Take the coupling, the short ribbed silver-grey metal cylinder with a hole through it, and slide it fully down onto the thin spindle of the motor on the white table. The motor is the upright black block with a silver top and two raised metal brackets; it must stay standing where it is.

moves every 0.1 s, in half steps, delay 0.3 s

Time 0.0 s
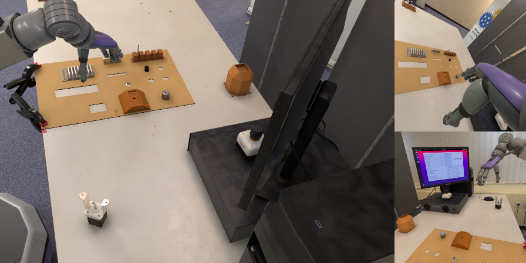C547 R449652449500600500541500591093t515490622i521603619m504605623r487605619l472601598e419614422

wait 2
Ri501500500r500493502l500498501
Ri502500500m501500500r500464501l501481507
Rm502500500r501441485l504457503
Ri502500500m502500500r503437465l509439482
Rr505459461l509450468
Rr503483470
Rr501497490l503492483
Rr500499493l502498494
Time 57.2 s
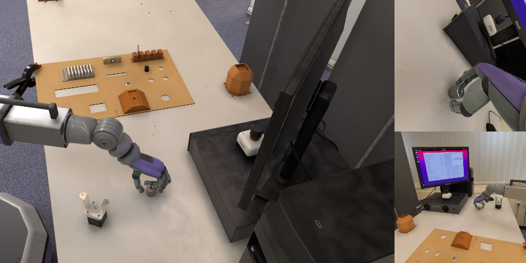C547 R492721401506595470598500519037t515519622i524570623m506571623r492531578l482532571e438673409

Rt500505500i500495500m500496500
Rt500505500i500495500m500496500
Rt500501500i500499500m500496500
Rm500495500
Rt500507498i499496499m500498499
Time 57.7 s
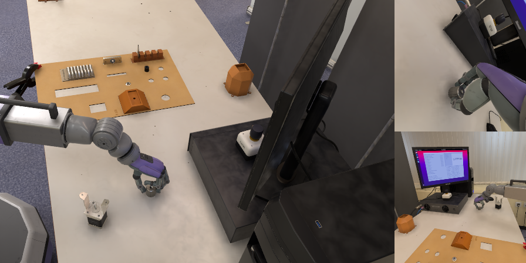C547 R492722401506595470598500519025t515525622i524564623m506566623r492531578l482532571e437673409

R500498500t501515496i499492499m500496498r500499496l501499497
R500488500t501518495i499492498m500495497l502499496
R498478500500496500500t502516495i499492498r500499496
R498468498500484500500t502515496i498491498m500493497r500499496l502500496
R496462498500472500500r500499496l501499496
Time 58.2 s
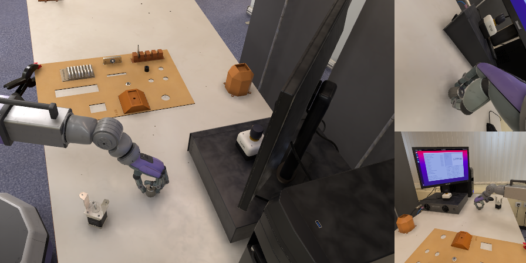C547 R492721401506595470598500519023t515526622i524564623m506565623r492531576l482532568e438672409

R496464496500466500500t502516495i498490498m500492497r500499496
R497468494500466500500t502518494i498489497m499491497r500499496l501499496
R497472492500466500500t503520493i498488497r500499496l501500496
R495472489500466500500r500499496
R495474487502466500500r500499496l500500497
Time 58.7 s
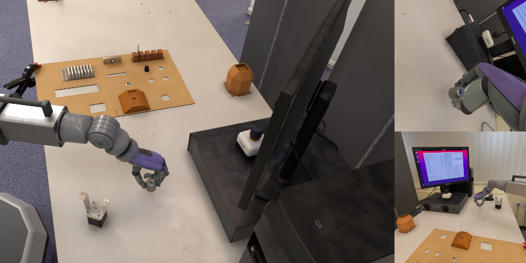C547 R492712400513595472591500542022t515526622i524563623m506564622r492529571l483530562e437665403

R496478483502466500500m500491496r500499496
R494482481500466500500
R494486477500466500500
R494488475502466500500t502520494r499501498l501501499
R493490473502466500500
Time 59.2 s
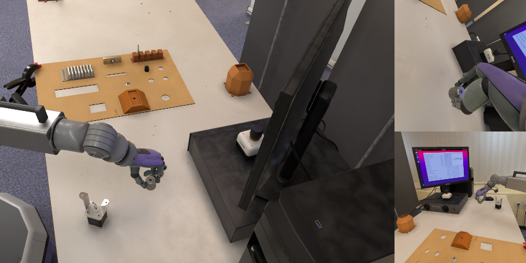C547 R491706396521595477573500569022t515527622i524564623m506564622r492528566l483530558e438660391

R493492469500466500500
R493494469500466500500
R493498471500472500500
R494498477500480502500
R495498487500490502500
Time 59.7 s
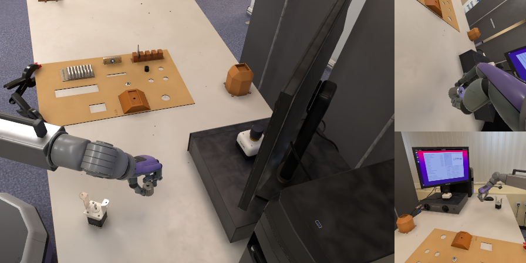C547 R490704389528595486547499588022t515527622i524563623m506564622r492529565l483531556e442658377

R498498496
hold
hold
R498490502
R498478502
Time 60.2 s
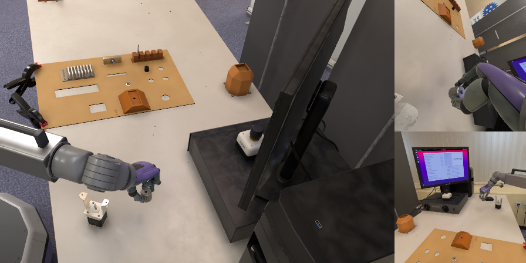C547 R489704385529595489538500592022t515527622i524563623m506564622r492529565l483531556e444658372

R494464499500498500500
R488452497500496500500
R473442493500494500500
R455440487500494500500t501520493r500500498
R434450481500494500500
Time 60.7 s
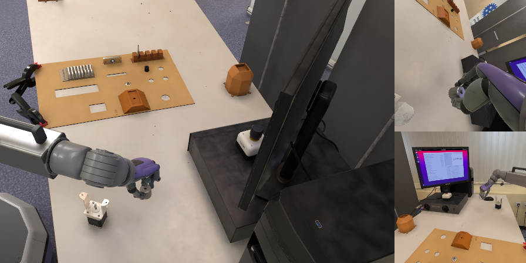C547 R488697385529595489537500593022t515527622i524563623m506564622r492529565l483531556e443652372

R418464478500492500500
R414480475500492500500
R420494476500494502500
R434502479500494502500
R447508485
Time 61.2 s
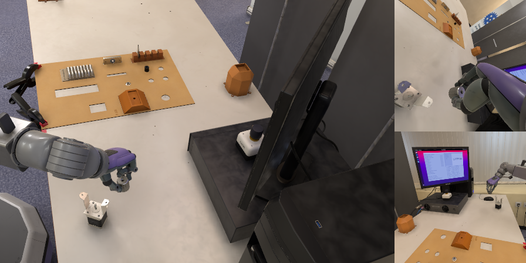C547 R468686379530595491530499595022t514527622i524563623m506564622r492529564l483531556e428643367

R463510490
R477508494
R488504499
R496502502500498500500
hold
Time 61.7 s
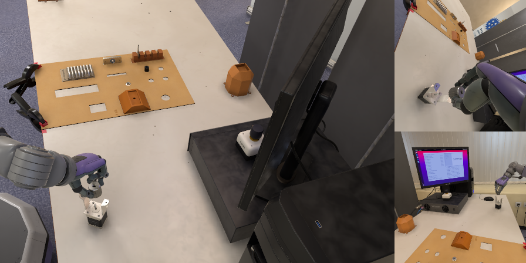C547 R457688376530595492528499596022t514527622i524563623m506564622r492529564l483531556e416645364

hold
R500504500502500500500
R498510498504500500500
R498520496510500499500
R497528494516500498500
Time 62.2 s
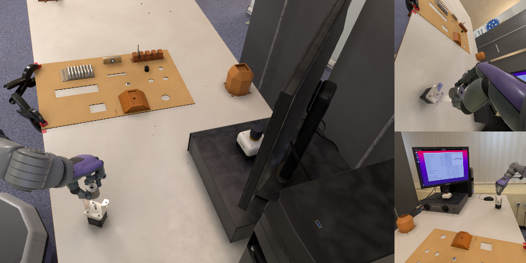C547 R457689376530595493527499596022t514527622i524563623m506564622r492529564l483531556e416646363

R497532494518500498500
R498532496518500498500
R498526498514500499500
R498520498508500501500
R500512500
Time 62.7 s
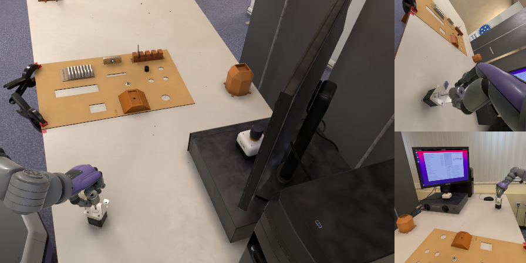C547 R456697374532595507527484595022t514527622i524563623m506564622r492529564l483531556e415655357

R500508502
hold
R498500504
R500500504
hold
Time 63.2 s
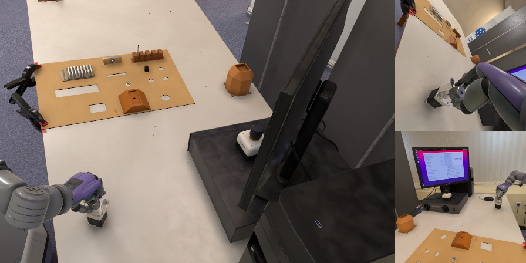C547 R456700374531595509527482594022t514527622i524563623m506564622r492529564l483531556e416659355

R502500504
R501502506t504520493m500491497l500500501
R501502506
R501500506
R501500506494500501500
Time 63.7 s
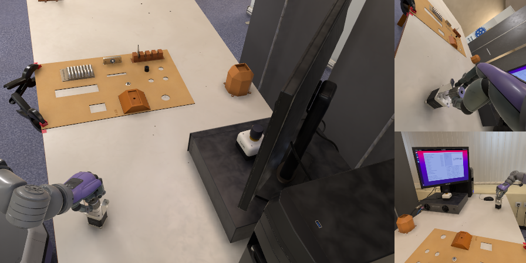C547 R457700375531595509527482594022t514527622i524563623m506564622r492529564l483531556e416659356

R499502506490500503500
R500502504488500503500
R502502504488500503500
R502502504492500501500
hold
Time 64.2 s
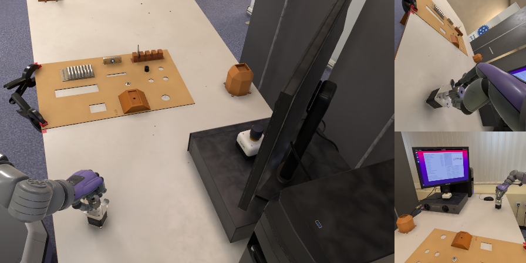C547 R457700375530595503528488595022t515527622i524563623m506564623r492529564l483531556e416658359

hold
R500502500502492500500
R500502500502484498500
R500502500502480498500
R498502500502478498500
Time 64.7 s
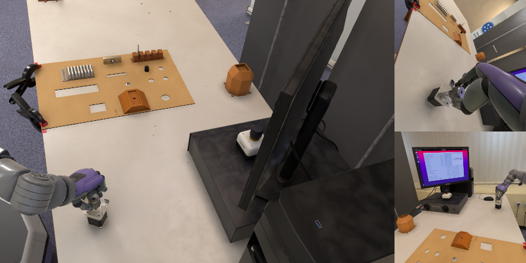C547 R457700375529596502524491597022t515527622i524563623m506564623r492529564l483531556e417657359

R500502500500478498500
R500502500498482500500
R500500502496488502500
R500500502494492501500
hold
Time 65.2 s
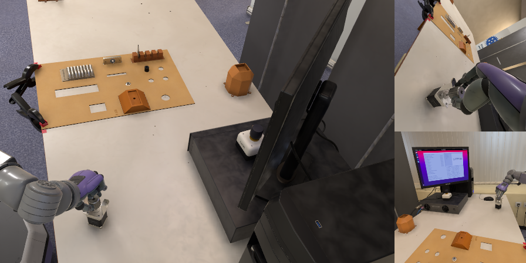C547 R457700375530595507507490599022t515527622i524563623m506564623r492529564l483531556e422657356

hold
R500502502498502502500
R500504504494504501500
R500506504494504501500
R500508502496504502500
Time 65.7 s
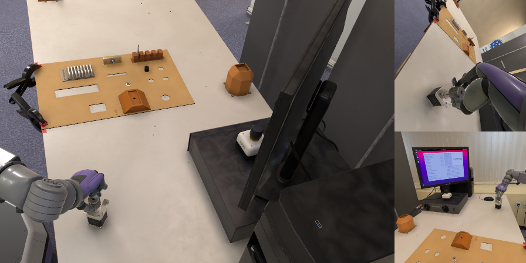C547 R457701375529596505504493600022t515527622i524563623m506564623r492529564l483531556e423657357

R500510502
R500512502498502500500
R500514502
R500514502
R498514500
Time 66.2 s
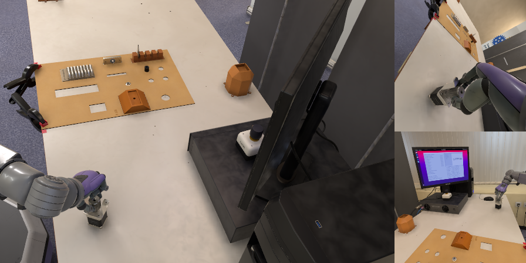C547 R457703376528596501507497600022t515527622i524563623m506564623r492529564l483531556e423658359

R498510500
R500506502
R500502502
hold
hold
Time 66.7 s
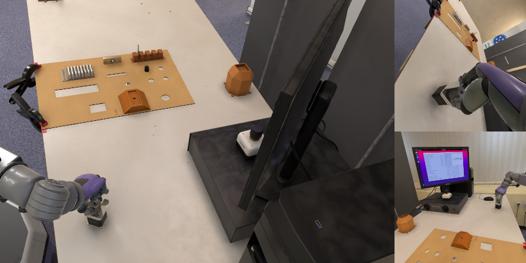C547 R457706376528596501507497600022t515527622i524563623m506564623r492529564l483531556e422660359

Rt501510498i499494499m500495499r500500499
Rt501500500i500499500m500499500r500500499
Rt500499500i500501500m500501500r499500500
Rr499500500
Rt500500499i500501500m500501500r500500499
Rt500499500i500501500m500501500r500500499
Rt500495499i500509500m500506499r501500500l500500501
Rt500492500i500512499m500510499r500501507l500501504
Rt500495500i500509499m500508500r500501506l500500505
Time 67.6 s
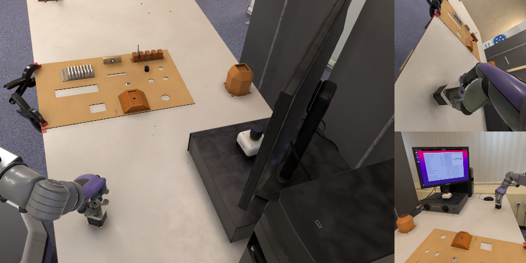C547 R457706376528596501507497600026t515525622i524565623m506566623r492529564l483531557e422661359

Rt500499500i500503499l500500509
Rr499502508l500501507
hold
R500494502l500502504
R500484502r500501502l500500505
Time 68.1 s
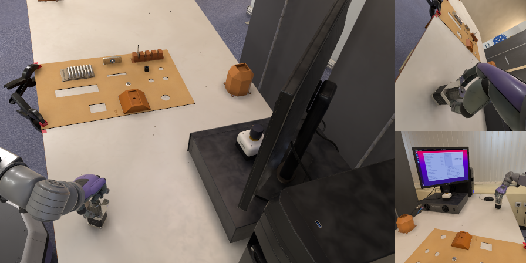C547 R457706375528596501507497600042t515519622i524576623m506575623r492530571l482531563e422661359

R500474502r500500501l500500504
R498464502l500500501
R498454502t500497500i500503500m500503500l500500501
R500444500
R500444500t500496500i500504500m500504500
